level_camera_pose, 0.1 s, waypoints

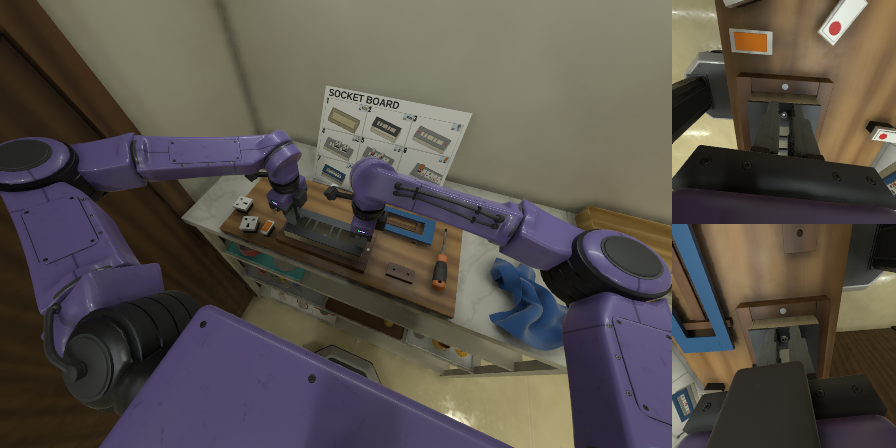R 66 502 304, 0 100 1, -29 1 -96, 16. L -117 503 378, 0 100 0, 48 0 88, 16. Base. Head 22 55. Camera 585, 0 82 57, 100 0 0
R517626326500600501471501404016 L471626344500600500548500588016 B500500500 E500500

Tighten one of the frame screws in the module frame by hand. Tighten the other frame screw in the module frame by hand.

R517625326500600500471500404016 E501499
